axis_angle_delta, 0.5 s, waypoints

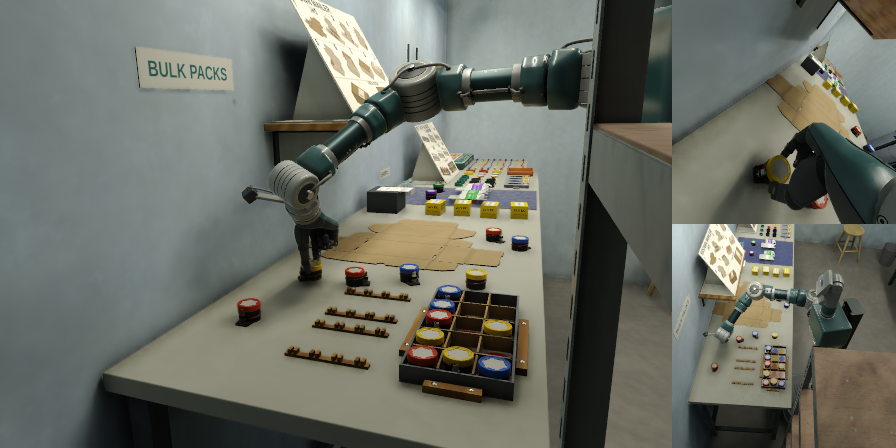R 595 -255 43, -1 -7 -100, -19 -98 8, 22, tips 15 20 124, 15 71 125, 7 44 71, -10 40 63, -21 39 56. Base. Camera 427 739 367, 11 -97 -23, -99 -11 -3

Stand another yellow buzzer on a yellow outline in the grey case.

position: -5.5 3.6 4.9; rotation: -0.42 0.04 0.91 10.4; gripper: 0.8; thumb: 0.1 1.0 -0.2; index: 0.1 -1.0 -0.2; middle: 0.0 0.0 -0.5; ring: 0.0 0.1 -0.5; little: 0.0 0.1 -0.4
base: 0.0 0.0 0.0
